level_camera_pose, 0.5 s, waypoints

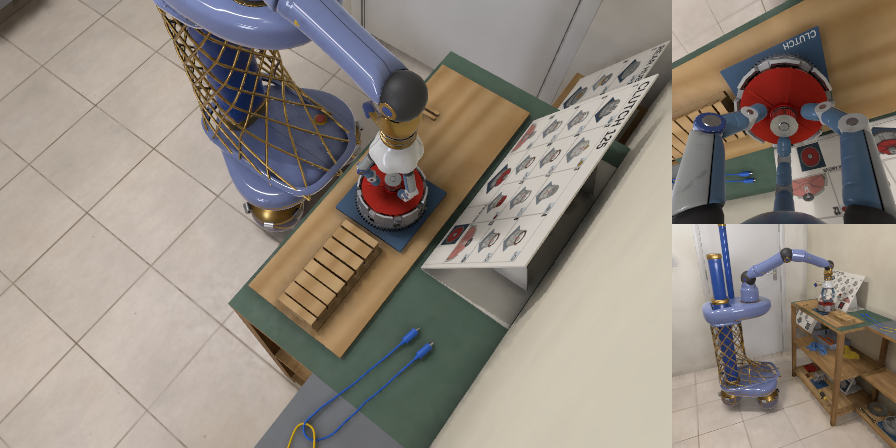R 61 916 506, -1 100 0, 100 1 0, 45, tips 0 -31 146, 27 15 146, -27 16 147. Base. Camera 1838, -4 91 41, 100 5 0
R515729377499600500600501500045t500500500i500500500m500500500 B500500500

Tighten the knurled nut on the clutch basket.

R515729376499600500547501588045i501500500
